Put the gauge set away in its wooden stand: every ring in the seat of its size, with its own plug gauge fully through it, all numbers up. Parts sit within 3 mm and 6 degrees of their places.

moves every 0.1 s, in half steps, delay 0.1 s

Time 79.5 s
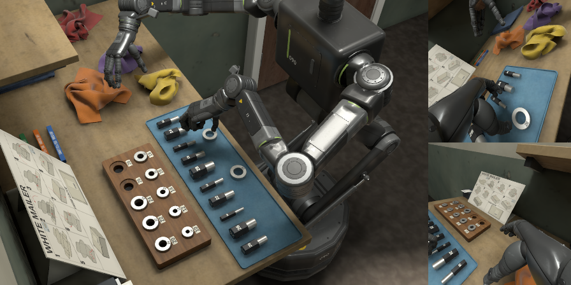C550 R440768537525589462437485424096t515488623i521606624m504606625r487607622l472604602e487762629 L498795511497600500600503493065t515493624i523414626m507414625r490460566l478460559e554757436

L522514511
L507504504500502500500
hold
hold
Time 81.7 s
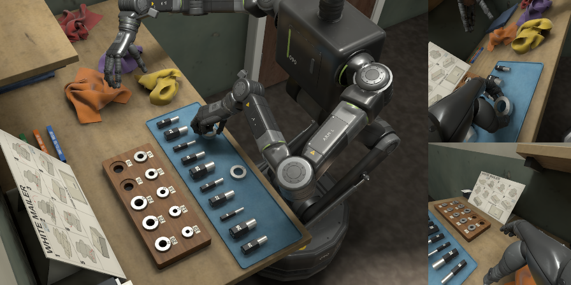C550 R440769537525589462437485424096t515488623i521606624m504606625r487607622l472604602e487762629 L499798511498600500600502492040t516481624i523426625m505426625r490460561l479460555e555758436

L435446437l500500498e505454476
L417466419501500498500e511466478
L409482413t502468490r500499497l500499498e510476485
L408494411e504484491
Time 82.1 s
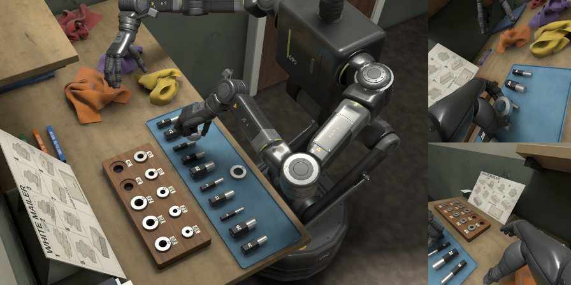C550 R440769537525589462437485424096t515488623i521606624m504606625r487607622l472604602e487762629 L484790497499600500600501491040t516481624i523426625m505427625r490460559l479460553e557751431

L407498412e496488498
L407498412e488488505
L407496412r500499499l500499499
L408498411
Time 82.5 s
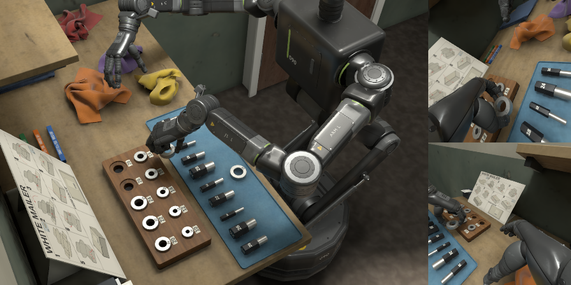C550 R440769537525589462437485424096t515488623i521606624m504606625r487607622l472604602e487762629 L465791479499600500600501491040t516481624i523426625m505427625r490459557l478459552e555748432

L409500413
L416510421t501468490i499517496m501515495r499499499
L429520432
L449528450
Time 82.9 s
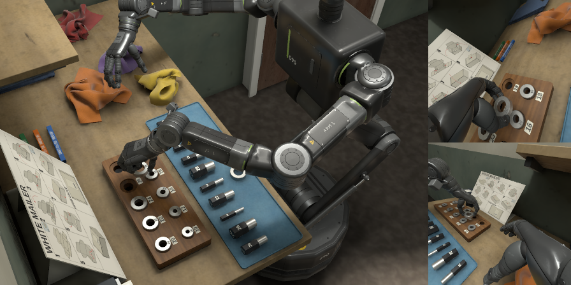C550 R440769537525589462437485424096t515488623i521606624m504606625r487607622l472604602e487762629 L448793464499600500600501491040t515481624i524426625m507426625r490458556l478458551e548748439

L467524468
L486514487
hold
hold
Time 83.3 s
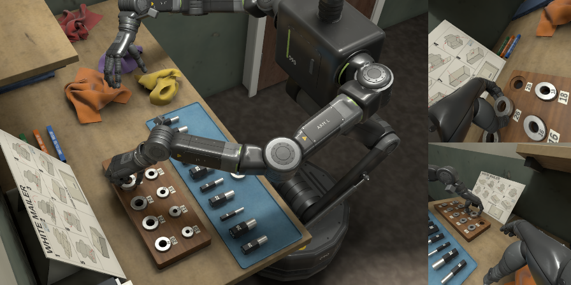C550 R440769537525589462437485424096t515488623i521606624m504606625r487607622l472604602e487762629 L443796459499600500600501491040t515481624i524426625m507426625r490458556l478458551e545749442

hold
L503498499
hold
L503502499t503468490r500499500
L502506501
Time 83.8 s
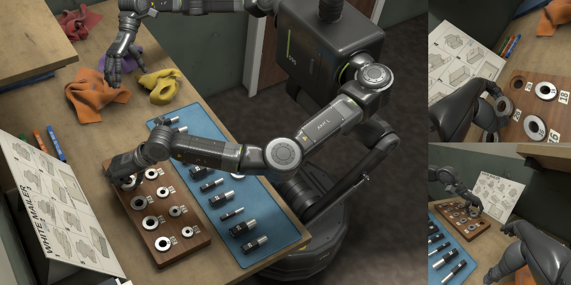C550 R440769537525589462437485424096t515488623i521606624m504606625r487607622l472604602e487762629 L443797459499600500600501492040t515481624i524426625m507426625r490458556l478458551e545749442

L502510501
L502510501
L503508499
L503504499t504468490
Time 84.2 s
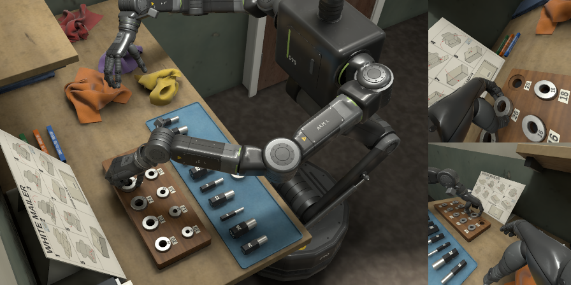C550 R440769537525589462437485424096t515488623i521606624m504606625r487607622l472604602e487762629 L443799459499600500600501492040t515481624i524426625m507426625r490457556l478458551e545751443

L503500499
hold
hold
L503500499499498502500t503477495i498512498m499511497
L503500499499496502500t501493499i499503499m500503499
